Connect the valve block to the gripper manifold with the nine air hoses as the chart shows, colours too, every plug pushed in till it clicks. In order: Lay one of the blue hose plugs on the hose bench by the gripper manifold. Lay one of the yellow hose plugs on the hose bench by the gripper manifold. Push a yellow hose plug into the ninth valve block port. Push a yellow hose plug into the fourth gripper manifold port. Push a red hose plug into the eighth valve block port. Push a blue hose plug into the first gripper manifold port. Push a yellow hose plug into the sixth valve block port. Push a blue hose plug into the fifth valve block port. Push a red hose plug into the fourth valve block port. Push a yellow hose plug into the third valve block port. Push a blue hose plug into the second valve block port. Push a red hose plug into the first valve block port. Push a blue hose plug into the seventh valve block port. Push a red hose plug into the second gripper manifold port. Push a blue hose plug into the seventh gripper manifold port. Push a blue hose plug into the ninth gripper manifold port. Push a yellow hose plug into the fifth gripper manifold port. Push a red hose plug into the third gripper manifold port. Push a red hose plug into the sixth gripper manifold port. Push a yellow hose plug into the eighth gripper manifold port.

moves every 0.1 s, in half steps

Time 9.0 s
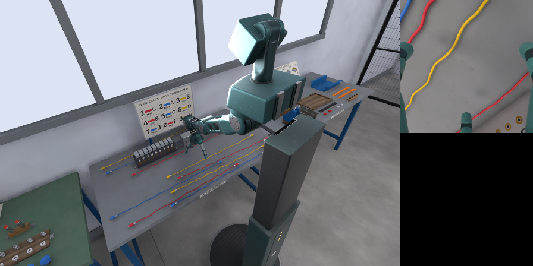C538 R479740507500600500436500577148t500416653i573542653m427542653e500657469

hold
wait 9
R498498500500496500500t500506500i495497500m505497500
R494498500500490500500t500512500i490494500m510494500
R490498499500484500500t500511500i490494500m510494500
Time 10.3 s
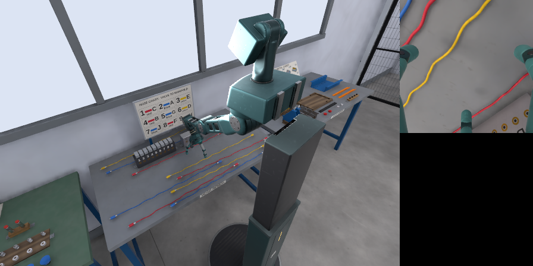C538 R478740507500600500432500573134t500425653i565538653m435538653e499657469

R486496499502480500500t500509500i491495500m509495500
R482492497502474500500t500506500i491495500m509495500
R480492497500468500500t500505500i491495500m509495500
R478490498500464500500t500505500i491495500m509495500
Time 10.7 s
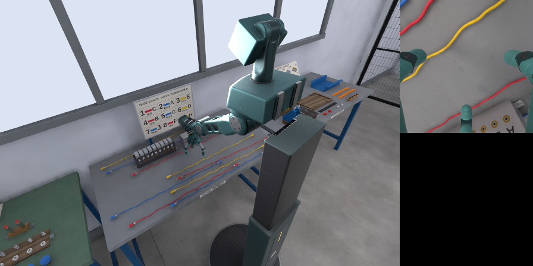C538 R474738507499600500418499557112t500433653i554531653m446531653e496657467

R478490498502464500500t500507500i491495500m509495500
R476490496502464500500t500508500i491495500m509495500
R476488496500464500500t500508500i490494500m510494500
R474486496500464500500t500508500i490494499m510494499
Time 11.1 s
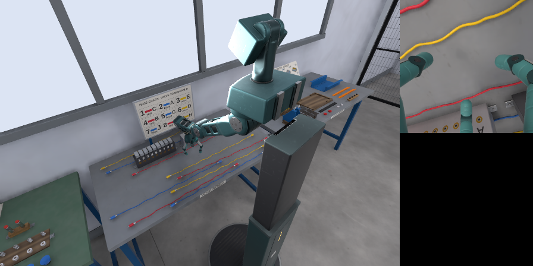C538 R469736506499600501407499536092t500441653i545526653m455526653e493658463

R476486498500464500500t500508500i490494494m510494494
R474484496500464498500t500508500i489494489m511494489
R474482496500464498500t500509499i490494485m510494485
R472480494498464498500t500512493i490494489m510494489
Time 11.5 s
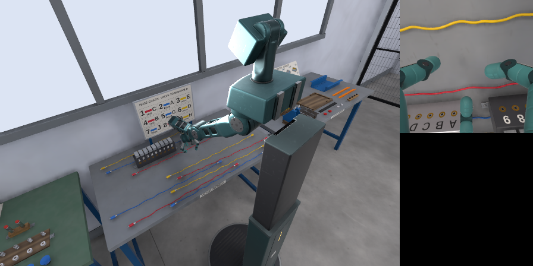C538 R463732506500600500400500505059t500454652i529517640m471517640e490659460

R474480494498464498500t500512489i497498494m503498494
R472474494498464498500t500511487i497498499m503498499
R472472492496464496500t500512490i497499500m503499500
R470466492494464496500t500508498i496498499m504498499
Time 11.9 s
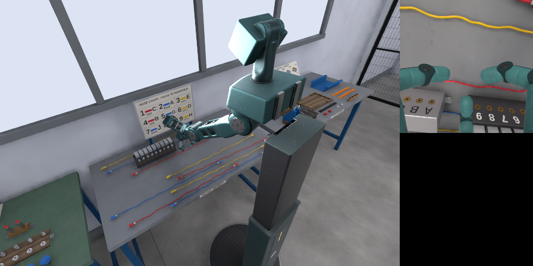C538 R457726504503600498403502478041t500470638i525514637m475514637e486659457

R469462490492464495500t500507500i486492492m514492492
R469460488494464496500t500495501i499500500m501500500
R469460486494466496500t500498497
R471460484492466495500t500502497i505503503m495503503
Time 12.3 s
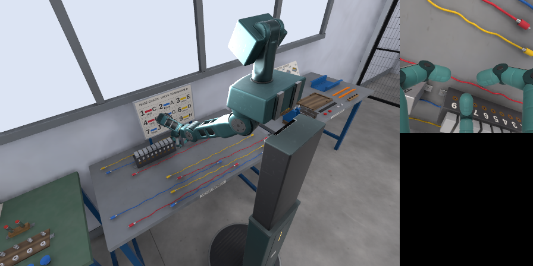C538 R451718501507600494411504455035t500469638i520512635m480512635e482656455

R471458486492464495500t500504498i503502501m497502501
R471460486492464497500
R471462486492466497500
R471462484492466497500
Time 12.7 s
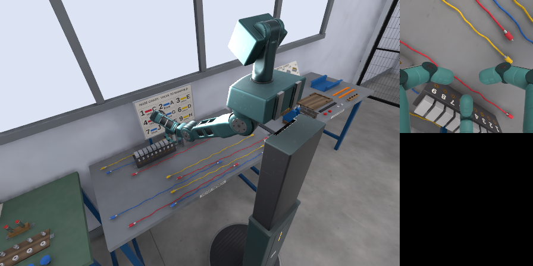C538 R444708498512599490428502431037t500473636i523513636m477513636e478654452

R471462484492464499500
R471462484492464499500
R473462484492466499500
R477466486494468500500
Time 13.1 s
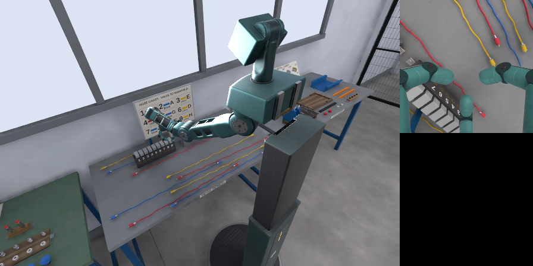C538 R438700494516598488449498414037t500473636i523514636m477514636e475652450

R479472488494472502500
R483478491494478502500
R489482491496484500500
R494490496
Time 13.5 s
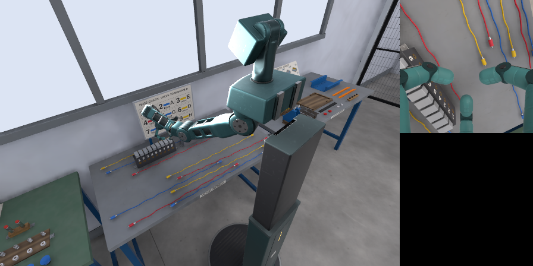C538 R435696492517598488462495408037t500473636i523514636m477514636e474651449

hold
hold
hold
B500500506
R500500500 B500500515
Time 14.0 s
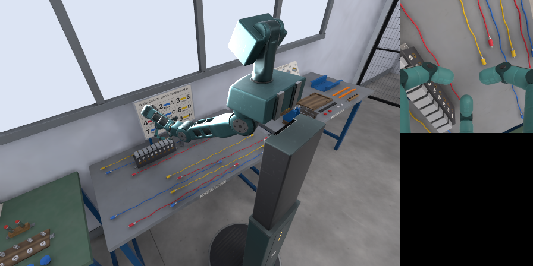C538 R435695492517598488463495407037t500473636i523514636m477514636e473650448

B500500527
B500500537
R498500496500498500500 B500500547
R498500496 B500500556
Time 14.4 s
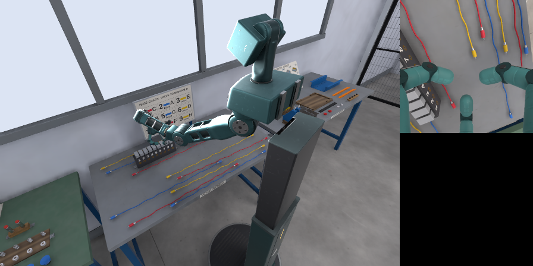C538 R425695479519598489473495404037t500473636i523514636m477514636e468650440

R498500498 B500500563
B500500568
B500500573
R500500498 B500500577
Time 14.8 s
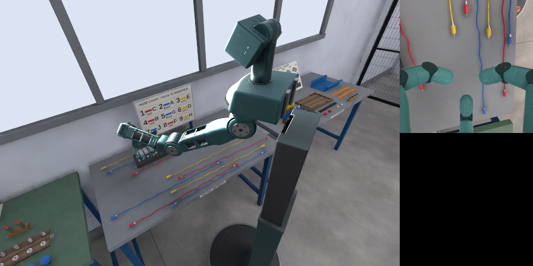C538 R410695451520598494494495400037t500473636i523514636m477514636e460650422

B500500578
B500500578
B500500577
B500500575
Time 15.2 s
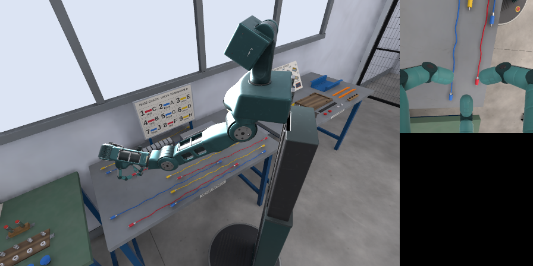C538 R400696416521598499518495402037t500473636i523514636m477514636e456650400

B500500571
B500500565
B500500557
R500500502 B500500549
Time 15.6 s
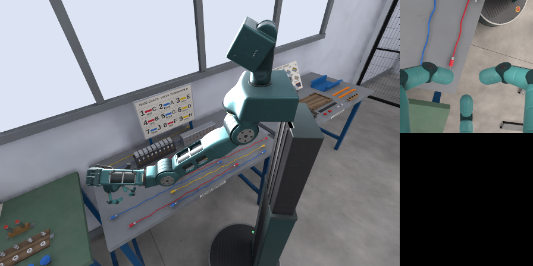C538 R398696386521598503537495407037t500473636i523514636m477514636e456650381

B500500539
R500498504 B500500529
B500500519
R500500504
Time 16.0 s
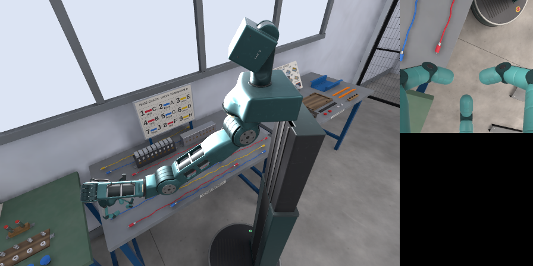C538 R400695372521598505545495411037t500473636i523514636m477514636e458650372

B505500496
B515500485
B526499473
R490506503 B536499462
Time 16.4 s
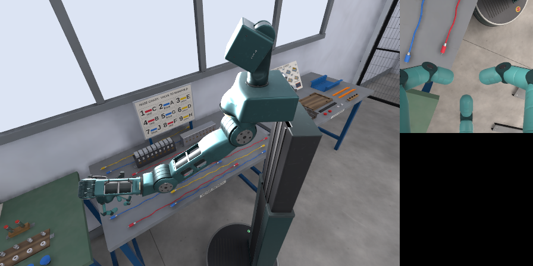C538 R395695378520598504542495409037t500473636i523514636m477514636e451650376

R490506505 B546498454
R492504505 B554497447
R496502506500502500500 B560497440
B563496438
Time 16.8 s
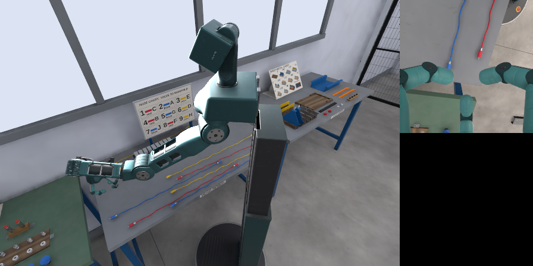C538 R370696406521598501527495404037t500473636i523514636m477514636e427650395

B566496434
B566496435
B564496437
B560496440
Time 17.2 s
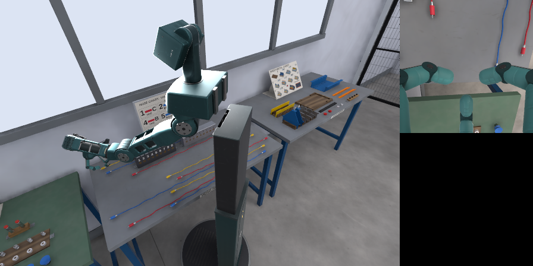C538 R347696445521598496506495400037t500473636i523514636m477514636e402650422

B555497446
R506496498 B547498455
R506496496 B538498463
B528499472
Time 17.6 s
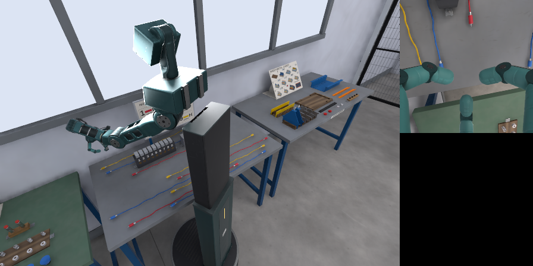C538 R336696477520598493492495400037t500473636i523514636m477514636e386650446

R504496494 B517499483
R503496492
hold
hold
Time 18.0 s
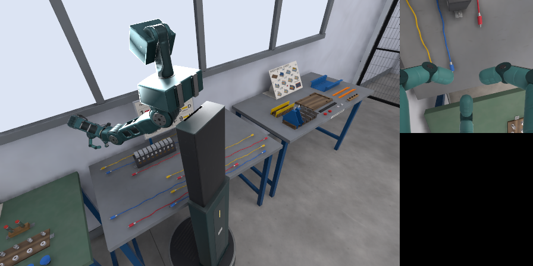C538 R334696482520598493489495401037t500473636i523514636m477514636e383650451

hold
hold
hold
hold
